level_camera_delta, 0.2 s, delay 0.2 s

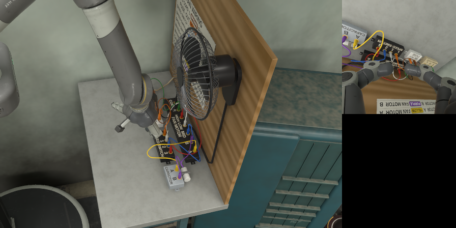R -21 1004 885, 9 93 35, -69 -19 69, 19, tips 0 -22 158, 30 125 157, 0 20 160, -30 125 157. Base. Camera 1211, 5 73 68, 100 -7 0

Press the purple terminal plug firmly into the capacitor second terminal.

R489501538497516490501t500499499i500500500m500501499r500501500 B500500500
